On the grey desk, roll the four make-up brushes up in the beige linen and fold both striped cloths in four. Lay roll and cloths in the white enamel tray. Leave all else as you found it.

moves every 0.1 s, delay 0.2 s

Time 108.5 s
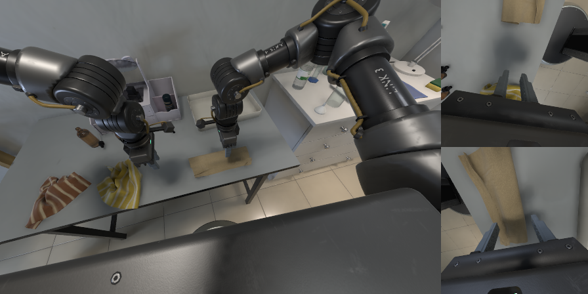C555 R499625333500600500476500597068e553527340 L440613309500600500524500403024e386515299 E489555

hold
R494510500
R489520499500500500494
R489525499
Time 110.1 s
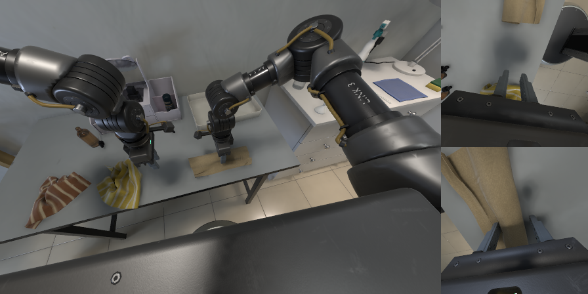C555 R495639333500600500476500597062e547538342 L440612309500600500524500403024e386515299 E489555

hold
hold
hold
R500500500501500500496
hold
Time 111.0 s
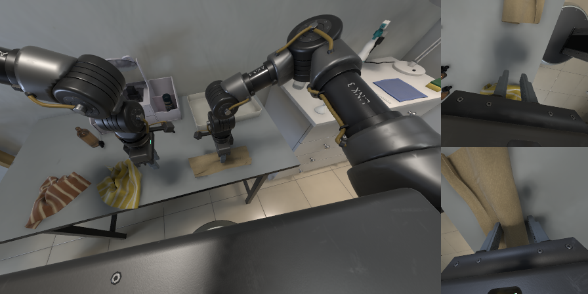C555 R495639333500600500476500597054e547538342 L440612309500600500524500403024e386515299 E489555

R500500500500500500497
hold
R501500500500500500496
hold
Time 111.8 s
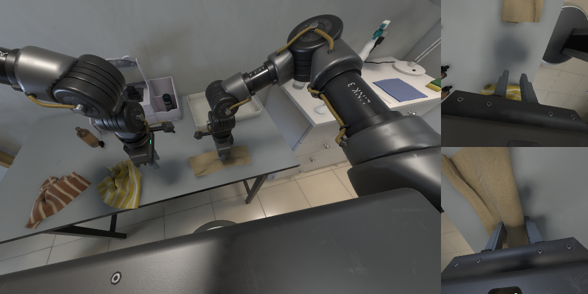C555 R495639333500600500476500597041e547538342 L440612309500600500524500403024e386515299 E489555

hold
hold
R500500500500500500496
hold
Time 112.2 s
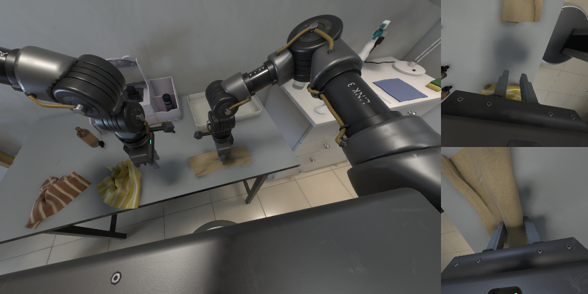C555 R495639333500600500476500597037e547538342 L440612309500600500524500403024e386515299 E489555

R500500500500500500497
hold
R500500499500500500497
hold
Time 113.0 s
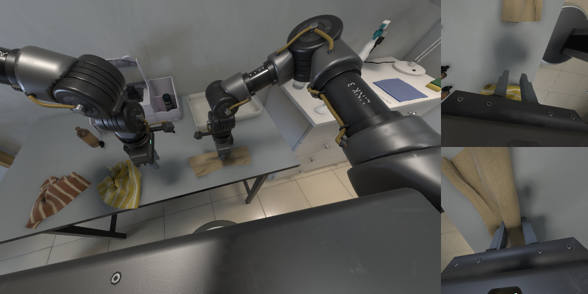C555 R495639333500600500476500597029e547538342 L440612309500600500524500403024e386515299 E489555

R500500500500500500505
hold
hold
hold
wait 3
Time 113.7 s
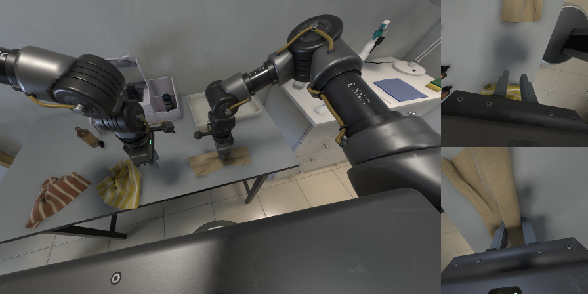C555 R495639333500600500476500597029e547538342 L440612309500600500524500403024e386515299 E489555

hold
hold
hold
hold
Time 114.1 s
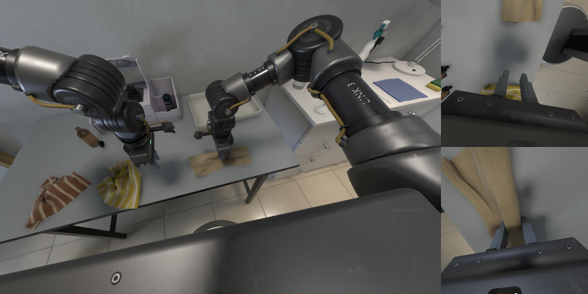C555 R495639333500600500476500597029e547538342 L440612309500600500524500403024e386515299 E489555

hold
hold
hold
hold
hold
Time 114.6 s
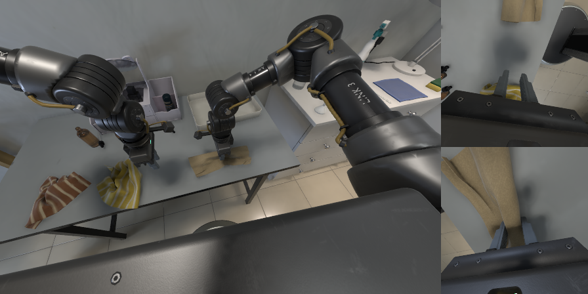C555 R495639333500600500476500597029e547538342 L440612309500600500524500403024e386515299 E489555

hold
hold
hold
R500497500498500500500
R500494500496500499500
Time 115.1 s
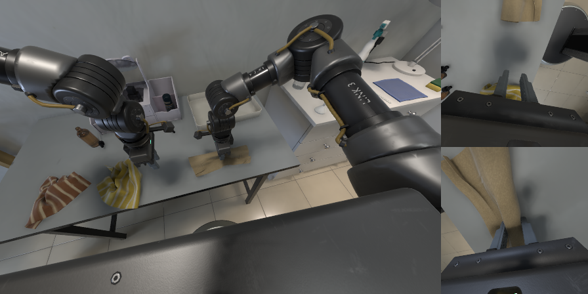C555 R495639333500600500476500597028e547538342 L440612309500600500524500403024e386515299 E489555

R500491500495500499500
R500488501495500499505
R499486502495500499500
R499485502495500498500
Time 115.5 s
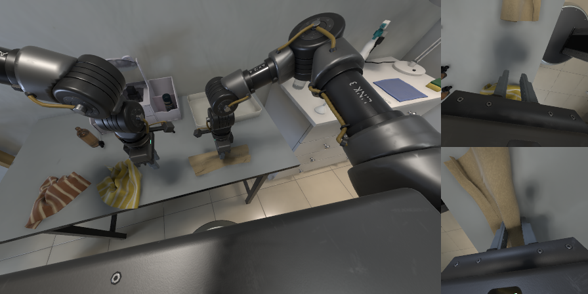C555 R495637333501600496476504597027e547537342 L440612309500600500524500403024e386515299 E489555

R500485502491500497500
R500483503486500496500
R499480505483500496500
R499478507482500495500
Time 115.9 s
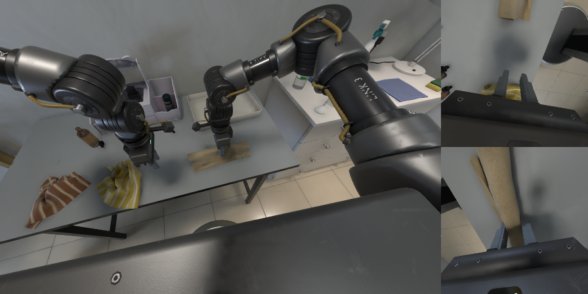C555 R495632334503599487476513596027e547534341 L440612309500600500524500403024e386515299 E489555

R498476509482500495500
R497476509483500496500 L500500499
R497483506489500498500
hold
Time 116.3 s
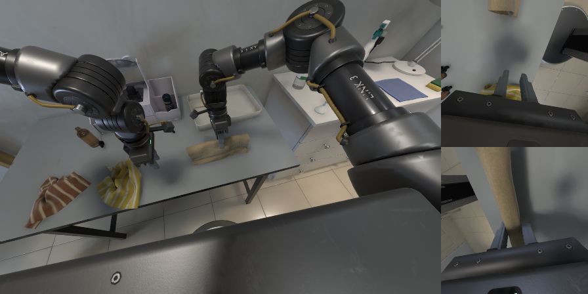C555 R495623337509593463478538590027e540531340 L440612309500600500524500403024e386515299 E489555

hold
hold
hold
hold
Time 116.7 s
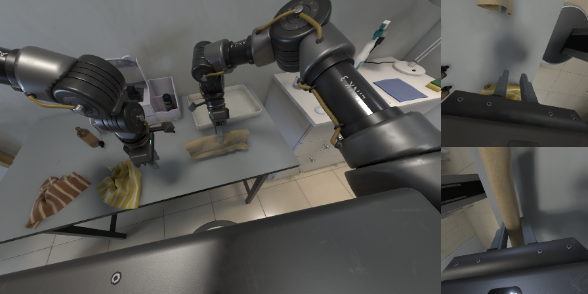C555 R494619338511588455478547586027e535530338 L440612309500600500524500403024e386515299 E489555

hold
hold
hold
hold
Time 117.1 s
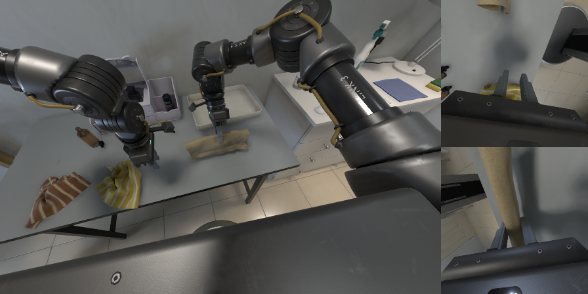C555 R494619338511588455478547586027e535530338 L440612309500600500524500403024e386515299 E489555

hold
hold
hold
hold
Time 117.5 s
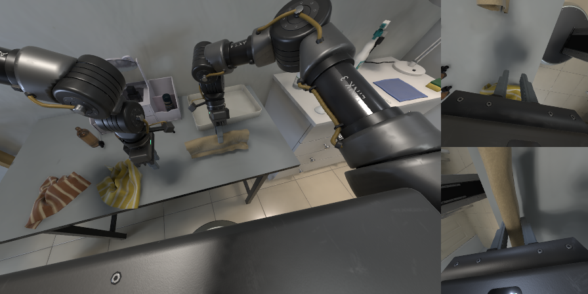C555 R494619338511588455478547586027e535530338 L440612309500600500524500403024e386515299 E489555

hold
hold
hold
hold
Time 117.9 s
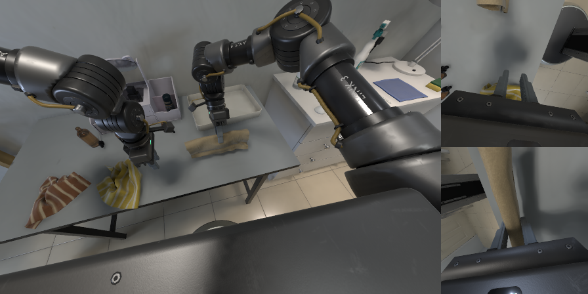C555 R494619338511588455478547586027e535530338 L440612309500600500524500403024e386515299 E489555

hold
hold
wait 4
R512494518506499502500
R523488536512497503500e524479500
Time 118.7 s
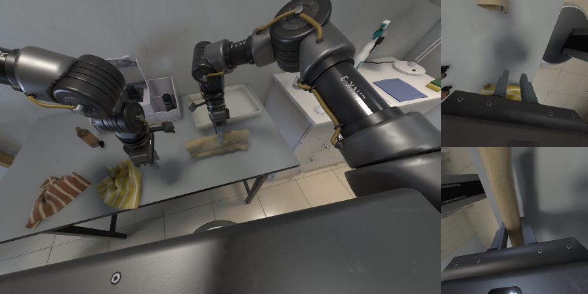C555 R494619338511588455478547586027e535530338 L440612309500600500524500403024e386515299 E489555

R527485545516496505500e528475499
R524488544516496504500e525479498
R518491542516496504500
R513493542516496504500
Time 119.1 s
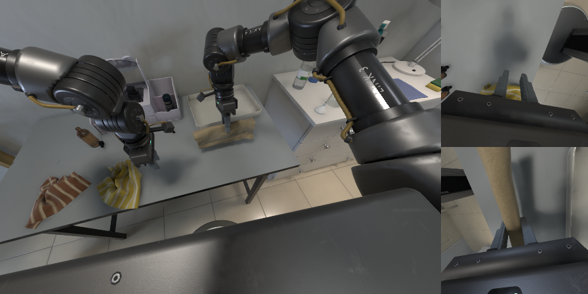C555 R502615352508595470473531591027e542524338 L440613309500600500524500403024e386515299 E489555

R508496539515498504500
R506497539513499504500
R503498537511500504500
R501499536511500504500
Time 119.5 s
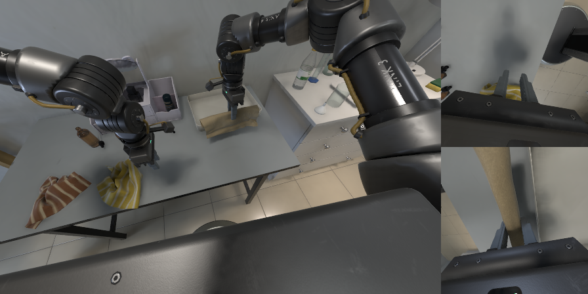C555 R507612369503599490468510594027e550520338 L440613309500600500524500403024e386515299 E489555

R499499534512500504500
R498499531511500503500
R496501527508500503496
R494504523505500502500
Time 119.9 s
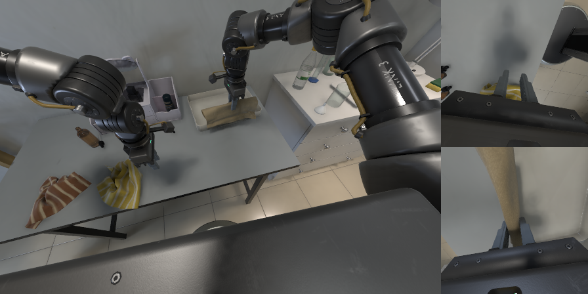C555 R507612383498600506468494594022e552521338 L440613309500600500524500403024e386515299 E489555

R495505516
R498503507501500500496
hold
hold
